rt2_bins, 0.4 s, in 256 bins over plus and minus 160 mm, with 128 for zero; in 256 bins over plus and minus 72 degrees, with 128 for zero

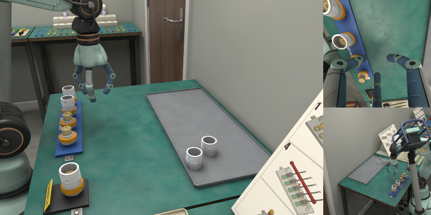R 234 62 116, -1 1 -100, 75 -66 -2, 53, tips 0 -35 146, 30 17 146, -30 18 146. Base. Camera 237 -692 444, 23 86 -46, 97 -26 0

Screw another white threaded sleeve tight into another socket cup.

0 187 80 125 128 127 167 159 128 128 128 128 128 128 128 128 128 128 128 128
